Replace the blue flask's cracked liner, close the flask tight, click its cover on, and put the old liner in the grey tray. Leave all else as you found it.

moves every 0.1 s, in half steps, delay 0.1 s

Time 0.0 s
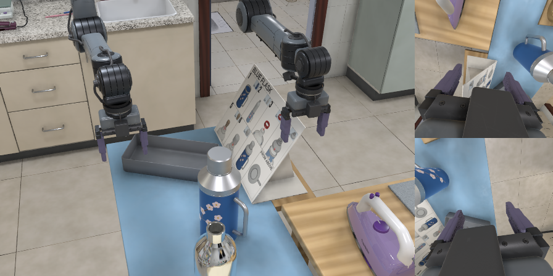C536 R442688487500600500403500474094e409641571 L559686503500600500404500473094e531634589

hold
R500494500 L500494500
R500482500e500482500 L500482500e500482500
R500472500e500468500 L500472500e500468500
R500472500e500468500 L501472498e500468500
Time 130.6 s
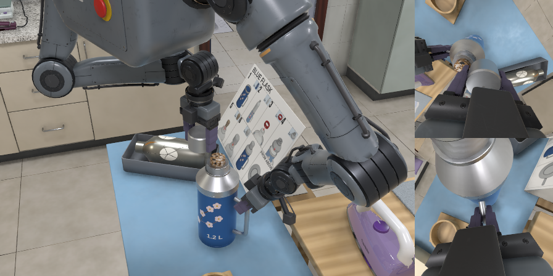C536 R518722473456582536563500577013e557619389 L493684491499600500427499568064e405635499

L548502467
L523502484
hold
L498500499
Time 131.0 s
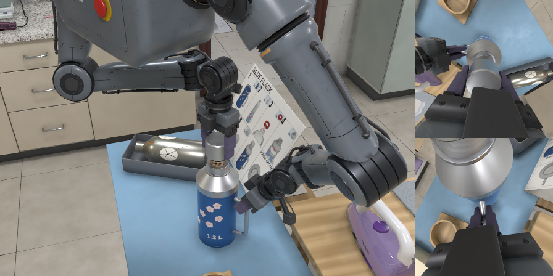C536 R518722473456582536563500577013e557619389 L502684485500600500427500568064e417638499

hold
L500504500
L500520500
L500534500
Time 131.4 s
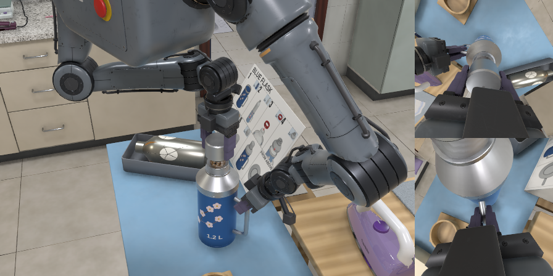C536 R518722473456582536563500577013e557619389 L502685485500600500427500568064e417638499

L500534500
L501528498
L500522500
L500518500
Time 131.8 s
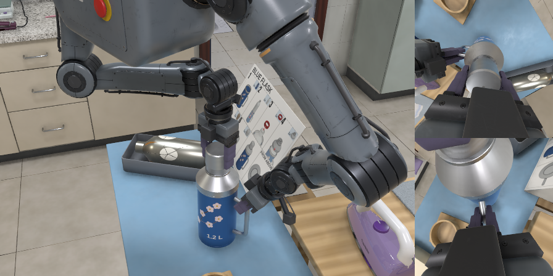C536 R518722473456582536563500577013e557619389 L502692485500600500427499568064e418638504

L498518499
L500516500
L500516500
L500516500
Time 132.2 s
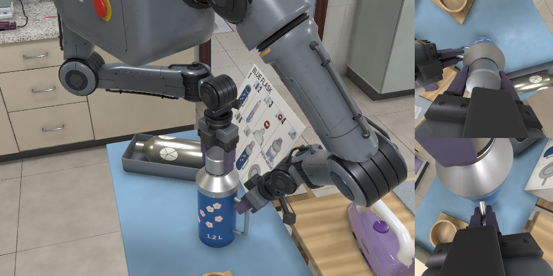C536 R518722473455582536563500577013e557619389 L502696485500600500427500568064e419639508

L498518499
R498498499 L498524499
L498524499
L498520499500500500490
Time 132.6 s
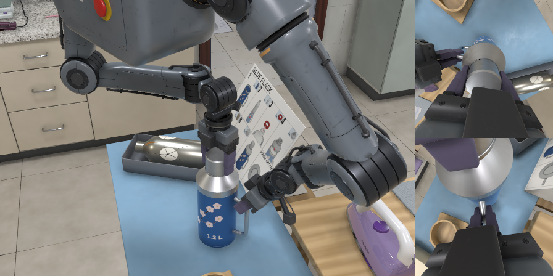C536 R518722473456582536563500577013e557619389 L502697485500600500427500568065e419639509

L498514499500500500490
L498514499500500500490
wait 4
L498504499
L498498499
L498496499
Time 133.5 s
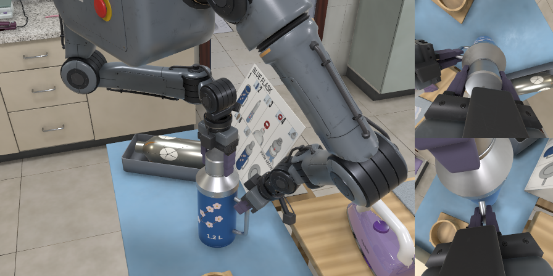C536 R518722473456582536563500577013e557619389 L502697485500600500427500568064e419639510

hold
hold
hold
R502500501502500501524 L502496501500500500524
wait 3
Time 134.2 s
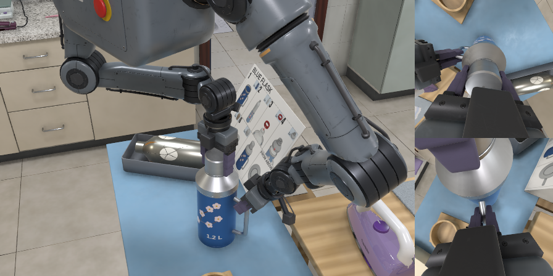C536 R518722473456582536563500577013e557619389 L502697485500600500427500568064e419639510

hold
hold
hold
hold
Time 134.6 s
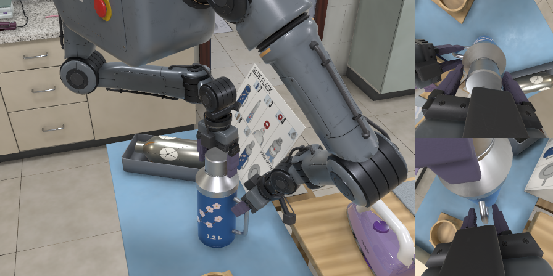C536 R518722473455582536563500577037e557619389 L502697485500600500427500568088e419639510

R505492496500500500540 L500490500500500500506
R512478489500500500540 L500474500
R522460481500500500540 L499452497
R532442473500498500529 L499430497
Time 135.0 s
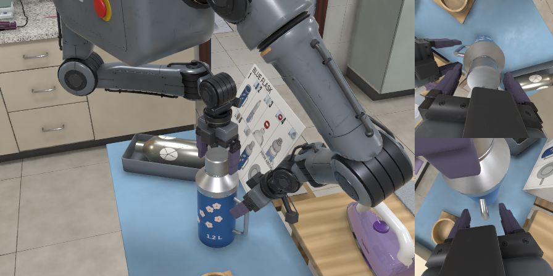C536 R521717471455582536563500577080e559615386 L502691485501600500427500568094e417638505

R537434469 L500418500
R539432470500500500500 L500418500
R531442475 L500428500
R524456482500500500500 L500446500
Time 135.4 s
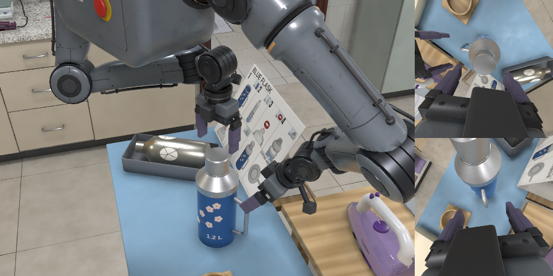C536 R528704465456582536563500578094e564607379 L502675485501600500427501568094e417637494

R512474489 L499468502
R505490496
hold
hold
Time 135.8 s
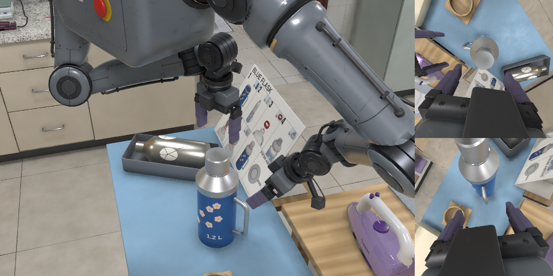C536 R530699463455582536563500578094e566601375 L502669485501600500427500568094e418636489

hold
hold
hold
hold
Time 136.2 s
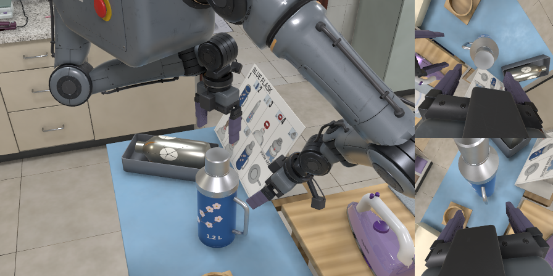C536 R530699463455582536563500578094e566601375 L502669485500600500427500568094e418636490

hold
hold
hold
hold
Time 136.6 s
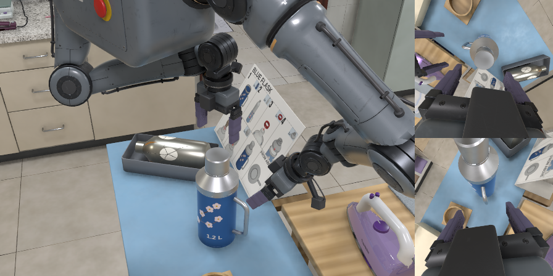C536 R530699463455582536563500578094e566601375 L502670485500600500427500568094e418636490

done
